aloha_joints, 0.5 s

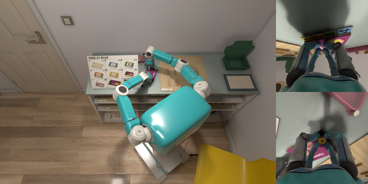R joints 66 34 -42 61 61 -99 164, 591 -252 25, 0 -1 -100, -69 -73 1, 19, tips 0 -16 122, 17 0 122, 0 17 122, -16 0 122. L joints 96 9 -98 71 -95 29 152, 488 -182 29, 24 -59 -77, 51 76 -42, 11, tips 0 12 123, 13 0 123, 0 -13 123, -12 0 123. Torso joints 376. Base. Camera -200 444 1327, 42 -29 -86, -59 -81 -1
[1.681, 0.158, -1.704, 1.237, -1.653, 0.499, 2.647, 0.09, 0.000, 0.012, 0.123, 0.013, 0.000, 0.123, 0.000, -0.013, 0.123, -0.012, 0.000, 0.123, 1.150, 0.586, -0.735, 1.071, 1.072, -1.733, 2.867, 0.15, 0.000, -0.016, 0.122, 0.017, 0.000, 0.122, 0.000, 0.017, 0.122, -0.016, 0.000, 0.122, 0.376, 0.000, 0.000, 0.000]

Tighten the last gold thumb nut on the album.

[1.678, 0.154, -1.706, 1.231, -1.650, 0.501, 2.643, 0.11, 0.000, 0.015, 0.124, 0.020, 0.000, 0.127, 0.000, -0.013, 0.124, -0.013, 0.000, 0.123, 1.189, 0.617, -0.822, 1.065, 1.155, -1.695, 2.221, 0.32, 0.000, -0.027, 0.123, 0.027, 0.000, 0.123, 0.000, 0.027, 0.123, -0.027, 0.000, 0.123, 0.374, 0.000, 0.000, 0.000]
